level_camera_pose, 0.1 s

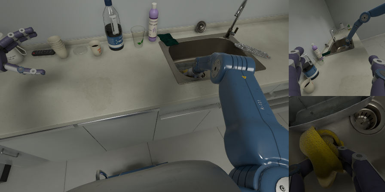R 330 711 654, 7 91 41, 99 0 -16, 6, tips 0 -29 143, 12 -8 143, -12 -4 145. L -368 290 381, 92 6 38, 32 43 -84, 126, tips 0 75 145, 12 -74 147, -12 -74 147. Camera 1435, 0 82 57, 100 0 0
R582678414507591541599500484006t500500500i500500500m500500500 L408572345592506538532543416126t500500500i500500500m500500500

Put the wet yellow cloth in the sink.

R582678414507591541599500483000t500519494i500491494m500486491
